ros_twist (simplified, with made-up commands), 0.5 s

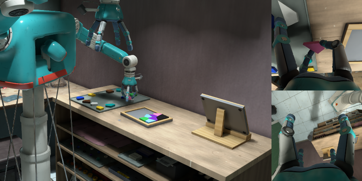R 522 -295 504, 0 0 -100, 0 100 0, 126, tips 0 -73 123, 72 0 123, 0 72 123, -72 0 123. L 270 541 62, 1 1 -100, 97 25 1, 25, tips 0 20 123, 88 0 115, 0 -19 123, -85 0 117. Base. Camera 985 -1274 676, -33 90 -28, 93 36 5

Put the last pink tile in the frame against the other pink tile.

right_twist: {linear: {x: 0.000, y: 0.000, z: 0.000}, angular: {x: 0.00, y: 0.00, z: 0.00}}
right_gripper: {position: 0.126}
right_thumb: {thumb_x: 0.000, thumb_y: 0.000, thumb_z: 0.000}
right_index: {index_x: 0.000, index_y: 0.000, index_z: 0.000}
right_middle: {middle_x: 0.000, middle_y: 0.000, middle_z: 0.000}
right_ring: {ring_x: 0.000, ring_y: 0.000, ring_z: 0.000}
left_twist: {linear: {x: 0.114, y: -0.051, z: 0.011}, angular: {x: 0.04, y: -0.02, z: -1.45}}
left_gripper: {position: 0.010}
left_thumb: {thumb_x: 0.000, thumb_y: 0.000, thumb_z: 0.000}
left_index: {index_x: -0.003, index_y: 0.000, index_z: 0.000}
left_middle: {middle_x: 0.000, middle_y: 0.000, middle_z: 0.000}
left_ring: {ring_x: 0.004, ring_y: 0.000, ring_z: 0.003}
cmd_vel: {linear: {x: 0.000, y: 0.000}, angular: {z: 0.000}}
